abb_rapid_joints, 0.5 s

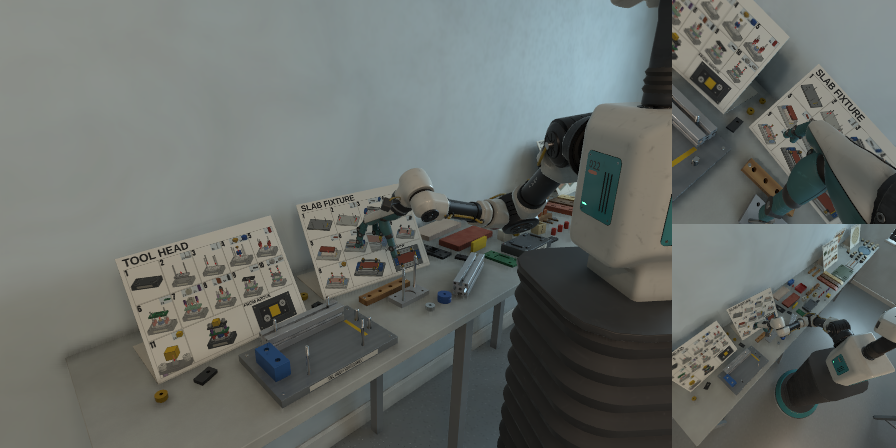R joints -7 46 126 12 -90 62, 390 -426 183, 3 -2 -100, 74 -67 3, 96, tips 15 -12 123, 24 105 124, 6 106 125, -10 40 66, -21 39 60. Torso joints 462. Base. Camera 518 667 664, -2 -94 -35, -100 3 -4
MoveAbsJ [-7.5,45.6,125.6,12.1,-90.3,62.3], vmax, fine, tool0;
g_MoveTo 96.0;
Set_thumb [14.9,-12.1,123.0];
Set_index [23.5,105.5,124.4];
Set_middle [6.1,106.0,125.1];
Set_ring [-9.8,40.1,66.2];
Set_little [-21.1,39.5,59.6];
Set_torso [461.8];
Set_base [0.0,0.0,0.0];

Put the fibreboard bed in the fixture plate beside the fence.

MoveAbsJ [-7.5,45.5,125.7,12.1,-90.4,62.3], vmax, fine, tool0;
Set_thumb [15.0,-12.2,123.3];
Set_index [23.5,105.4,124.4];
Set_middle [6.0,106.0,125.8];
Set_ring [-9.9,40.1,66.0];
Set_little [-20.8,39.5,59.6];
Set_base [-63.9,-74.4,-2.8];
